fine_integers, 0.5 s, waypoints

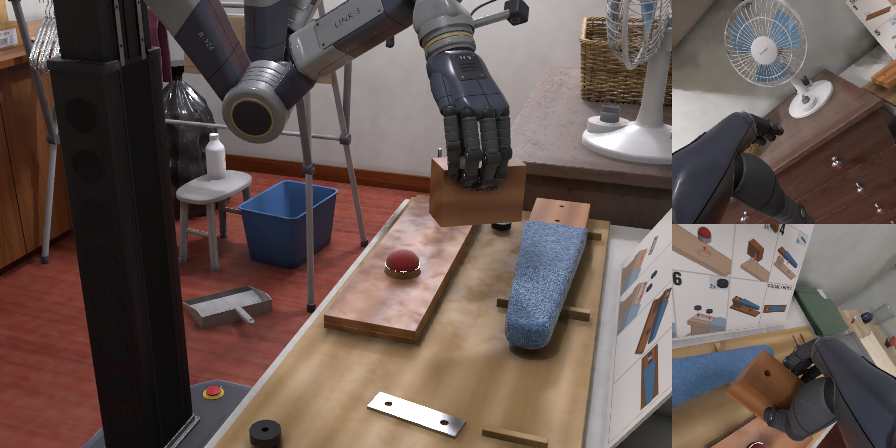R 551 -212 179, 0 -1 -100, 62 -79 1, 41, tips 17 19 124, 21 76 125, 4 75 125, -13 74 121, -28 72 109. L 323 357 243, 34 0 -94, -94 0 -34, 96, tips 15 12 123, 21 -106 124, 4 -106 125, -13 -107 122, -28 -104 102. Base. Camera 705 -1077 477, -33 86 -39, 93 36 -1
55139,-21232,17922,29623,10268,-15,4135,1701,1944,12436,2065,7645,12525,389,7512,12503,-1256,7363,12139,-2761,7184,10919,32324,35719,24254,-20287,20346,-3509,9600,1504,1199,12308,2110,-10567,12423,401,-10620,12530,-1255,-10690,12154,-2815,-10437,10222,0,0,0

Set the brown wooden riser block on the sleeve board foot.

49913,-8471,21956,25739,18020,-62,2691,1703,6345,10536,2001,5074,11827,403,6103,12100,-1199,6780,12027,-2742,7095,10908,32308,35729,24262,-20319,20342,-3468,9600,1502,1199,12309,2112,-10567,12423,401,-10620,12530,-1256,-10690,12154,-2816,-10436,10223,-42,-48,-3
